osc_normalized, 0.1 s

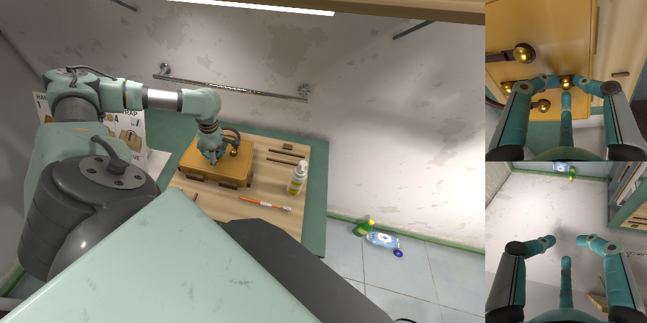R 478 -299 425, 60 13 -79, -4 99 13, 38, tips 0 -27 147, 23 13 146, -23 13 146. L 356 441 96, 0 0 -100, -65 -76 0, 27, tips 0 21 147, 19 -10 146, -19 -10 147. Base. Head 42 53. Camera 79 50 695, 44 40 -80, 67 -74 0

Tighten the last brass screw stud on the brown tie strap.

[0.000, 0.000, 0.000, 0.000, 0.000, 0.000, 0.47, 0.000, 0.000, 0.000, 0.000, 0.000, 0.000, 0.000, 0.000, 0.000, 0.001, 0.000, -0.012, -0.001, -0.001, 0.222, 0.63, 0.000, 0.000, 0.000, 0.000, 0.000, 0.000, 0.000, 0.000, 0.000, 0.000, 0.000, 0.000, 0.000, 0.000]
